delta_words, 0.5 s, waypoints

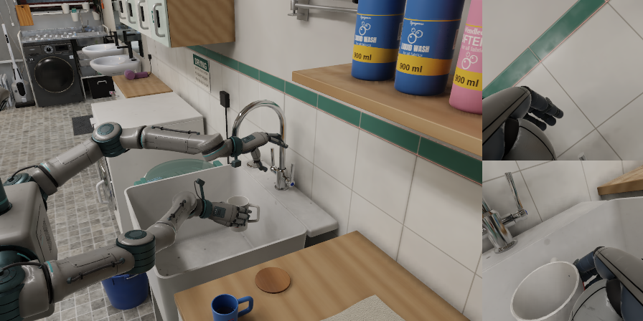R -31 771 1169, 39 54 75, 89 1 -46, 70, tips 14 5 123, 21 91 122, 4 89 123, -13 86 119, -28 86 105. L 95 538 1128, 60 75 29, -67 67 -33, 85, tips 15 3 123, 21 -98 121, 4 -97 123, -12 -98 120, -28 -97 101. Camera 1593, -1 44 90, 100 3 0

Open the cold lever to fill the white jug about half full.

R right 0 cw 1 close 14t501532494i500482501m500491499r500496500 L right 37 down 55 away 39 tipaway 4 tipright 9 close 22t500490499i500512502m500513500r500512500l500509504
